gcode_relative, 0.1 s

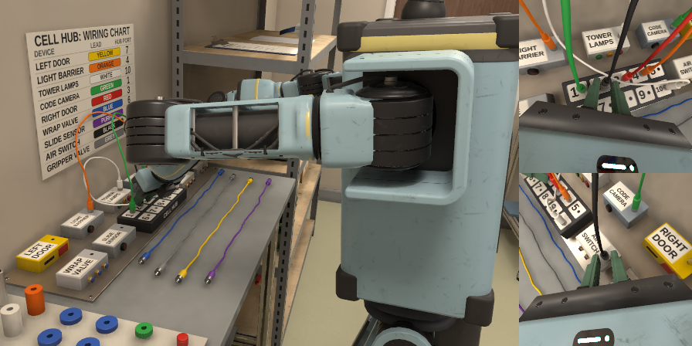R 626 -259 62, 19 63 -75, 96 -28 1, 20. L 586 3 61, 63 -18 -76, -29 -96 -1, 20. Base. Camera -64 846 546, 35 -86 -36, -91 -40 6

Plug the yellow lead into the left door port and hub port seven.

T1 G91 G1 X-3.8 Y-4.6 Z20.5
T2 G91 G1 X-7.3 Y2.1 Z19.7
